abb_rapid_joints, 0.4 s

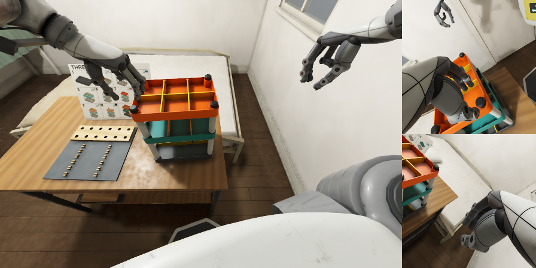R joints 96 130 -72 130 -75 69 -154, 364 -403 420, 1 1 -100, 100 -1 1, 19, tips 16 33 134, 26 68 135, 6 68 136, -10 43 71. L joints 71 54 -33 120 116 -82 -18, 502 78 381, 0 -4 -100, 20 98 -4, 44, tips 14 -21 134, 25 -81 135, 7 -81 135, -11 -44 71. Torso joints 694. Base. Head -17 52. Camera 126 -24 626, 59 -18 -79, -30 -96 0
T_ROB_R: MoveAbsJ [96.2,129.9,-71.8,130.0,-75.0,69.0,-153.9], vmax, fine, tool0;
T_ROB_R: g_MoveTo 19.1;
T_ROB_R: Set_thumb [15.6,32.8,134.2];
T_ROB_R: Set_index [25.5,67.8,135.2];
T_ROB_R: Set_middle [6.5,68.5,135.7];
T_ROB_R: Set_ring [-10.3,42.9,71.3];
T_ROB_L: MoveAbsJ [71.1,54.0,-33.3,119.6,115.5,-81.7,-18.1], vmax, fine, tool0;
T_ROB_L: g_MoveTo 44.2;
T_ROB_L: Set_thumb [13.6,-20.5,134.0];
T_ROB_L: Set_index [25.2,-80.7,135.4];
T_ROB_L: Set_middle [6.9,-81.1,135.0];
T_ROB_L: Set_ring [-10.7,-43.8,70.9];
Set_torso [694.1];
Set_base [0.0,0.0,0.0];
Set_head [-17.3,51.6];

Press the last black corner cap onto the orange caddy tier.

T_ROB_R: MoveAbsJ [96.2,129.9,-71.7,130.0,-75.0,69.0,-153.9], vmax, fine, tool0;
T_ROB_R: Set_thumb [15.6,33.5,134.5];
T_ROB_R: Set_ring [-10.3,42.9,71.4];
T_ROB_L: MoveAbsJ [71.1,61.4,-26.3,119.9,124.8,-85.9,-19.5], vmax, fine, tool0;
T_ROB_L: g_MoveTo 44.3;
T_ROB_L: Set_thumb [13.4,-20.6,134.0];
T_ROB_L: Set_index [25.3,-81.5,135.5];
T_ROB_L: Set_middle [6.9,-81.2,135.0];
T_ROB_L: Set_ring [-10.7,-43.7,70.3];
Set_base [0.1,0.0,0.0];
